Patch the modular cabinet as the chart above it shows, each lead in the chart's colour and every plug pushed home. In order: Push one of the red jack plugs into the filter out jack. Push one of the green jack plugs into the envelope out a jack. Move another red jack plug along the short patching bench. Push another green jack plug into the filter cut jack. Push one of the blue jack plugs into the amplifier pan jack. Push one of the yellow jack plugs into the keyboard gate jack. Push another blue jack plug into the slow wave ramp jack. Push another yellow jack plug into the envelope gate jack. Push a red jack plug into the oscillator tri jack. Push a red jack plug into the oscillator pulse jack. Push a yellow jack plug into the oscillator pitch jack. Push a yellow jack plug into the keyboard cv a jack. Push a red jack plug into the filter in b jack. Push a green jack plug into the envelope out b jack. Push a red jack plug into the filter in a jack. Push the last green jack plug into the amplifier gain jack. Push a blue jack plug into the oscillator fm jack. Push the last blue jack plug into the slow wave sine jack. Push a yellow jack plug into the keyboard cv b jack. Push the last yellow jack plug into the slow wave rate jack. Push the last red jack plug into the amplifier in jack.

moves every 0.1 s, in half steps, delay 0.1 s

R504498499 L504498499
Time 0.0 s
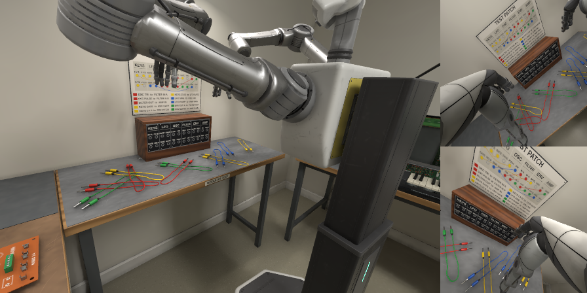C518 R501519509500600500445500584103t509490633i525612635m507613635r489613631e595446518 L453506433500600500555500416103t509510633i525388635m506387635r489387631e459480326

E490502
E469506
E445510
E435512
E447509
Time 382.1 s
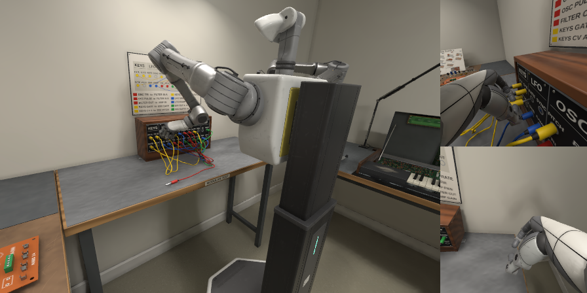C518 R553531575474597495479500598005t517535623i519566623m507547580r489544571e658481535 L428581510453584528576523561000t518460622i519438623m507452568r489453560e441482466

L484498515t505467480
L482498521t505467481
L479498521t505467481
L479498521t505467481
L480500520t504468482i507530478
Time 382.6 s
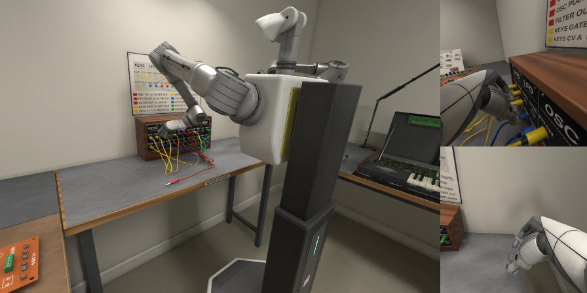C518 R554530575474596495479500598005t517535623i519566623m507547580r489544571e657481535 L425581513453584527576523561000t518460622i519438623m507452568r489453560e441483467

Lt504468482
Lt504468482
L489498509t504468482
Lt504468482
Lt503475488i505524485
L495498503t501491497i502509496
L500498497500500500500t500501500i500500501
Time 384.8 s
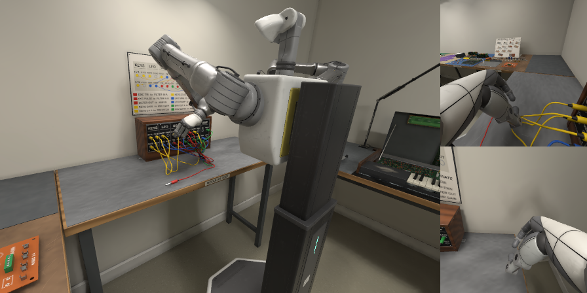C518 R553531575474596494479500598005t517535623i519566623m507547580r489544571e657481535 L449571484446584499518513598004t517464622i519434624m507453578r489456571e442477465

L533532438508436499500
L531536437508436499500
L531540437507436501500e451550465
L530550436507434504500
L527560436507436504500
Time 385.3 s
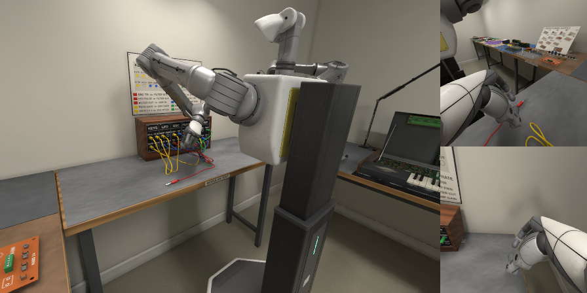C518 R553531575474596494479500598005t517535623i519566623m507547580r489544571e657481535 L458580468452585476463505593004t517464622i519434624m507453580r489456571e432487459

L522568442506444502500
L514568451504456501500
L506558466504474501500
L503546479503488500500
L501528490
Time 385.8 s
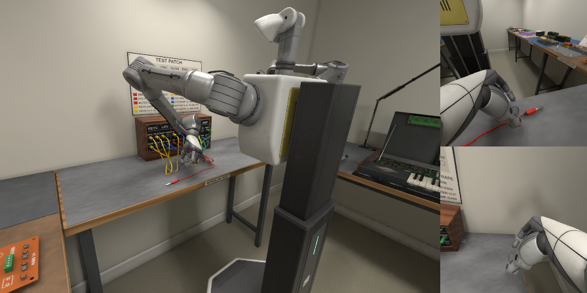C518 R553531575474597495479500598005t517535623i519566623m507547580r489544571e658481535 L462596455461585464431500573004t517464622i519434624m507453580r489456571e422500450

L500516494500498500500
hold
hold
hold
L491504489
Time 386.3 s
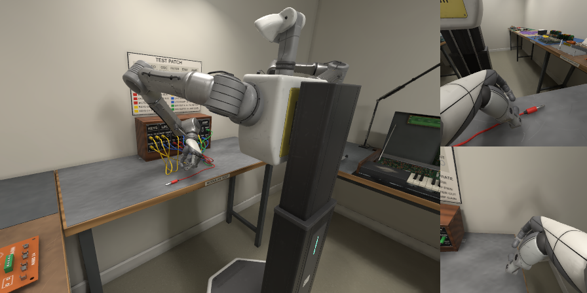C518 R553531575474597494479500598005t517535623i519566623m507547580r489544571e658481535 L462600455462585463430500572004t517464622i519434624m507453580r489456571e422503450

L480510480500498500500
L471520469500496500500
L466532465500494500500
L471540469
L479542479500496500500
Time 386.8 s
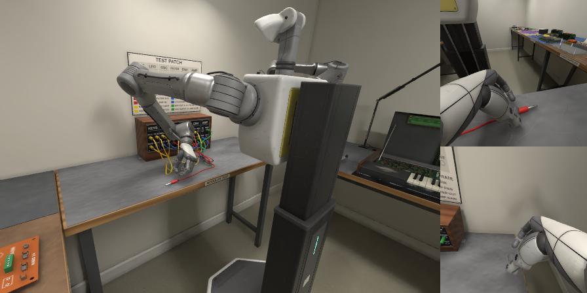C518 R553531575474597494479500598005t517535623i519566623m507547580r489544571e658481535 L456605449463585461428500569004t517464622i519434624m507453580r489456571e419505445

L489536488
L495528493
L498518496
L500510497
hold
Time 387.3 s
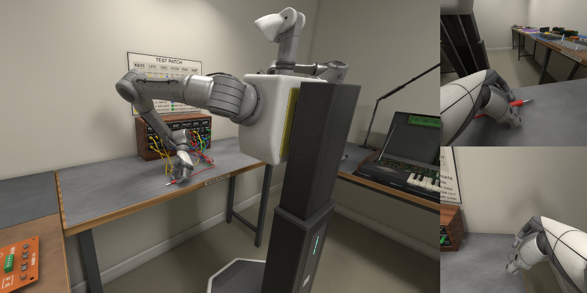C518 R553531575474597494479500598005t517535623i519566623m507547580r489544571e658481535 L453613447464584461427500568004t517464622i519434624m507453580r489456571e417511444

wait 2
Lt501497500i500503500
Lt501496500i500505500
hold
Lt500496499i500504498
Lt501486494i503514492m500500497r500500497
Lt502476489i505523485
